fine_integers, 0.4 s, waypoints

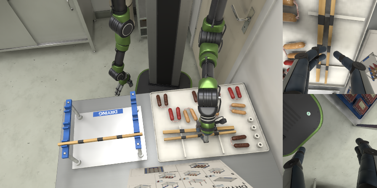R 146 -272 482, 14 -10 -99, 81 -57 17, 126, tips 0 -75 146, 12 74 147, -12 74 147. L 547 227 842, -1 0 -100, 97 25 -1, 18, tips 0 18 145, 12 -17 147, -12 -17 147. Base. Camera 918 60 1820, -48 -13 -87, -16 99 -6
14571,-27230,48245,26523,13780,1201,12610,0,-7494,14555,1152,7370,14671,-1151,7370,14671,54701,22658,84248,-19168,-24795,37,1754,0,1778,14548,1152,-1683,14664,-1151,-1690,14679,0,0,0

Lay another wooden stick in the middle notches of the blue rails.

14575,-27243,48238,26524,13781,1201,12610,0,-7483,14560,1151,7360,14675,-1152,7360,14675,54765,22511,81437,-19177,-24801,27,1758,0,1815,14551,1151,-1691,14659,-1152,-1698,14674,2,8,1
